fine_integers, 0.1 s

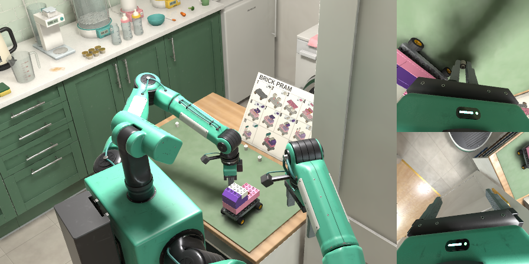R 364 -292 352, 0 0 -100, 30 96 0, 110. L 489 203 44, 0 0 -100, 60 80 0, 14. Base. Camera -309 -966 1314, 41 70 -58, 83 -55 -8
36411,-29200,35210,-4698,-31059,2,11000,48928,20276,4441,9862,29776,1,1429,0,0,0

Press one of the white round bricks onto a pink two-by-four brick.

36387,-29225,35201,-4699,-31059,-21,11000,49232,19036,7969,11155,29325,-4,0,4,-7,-4
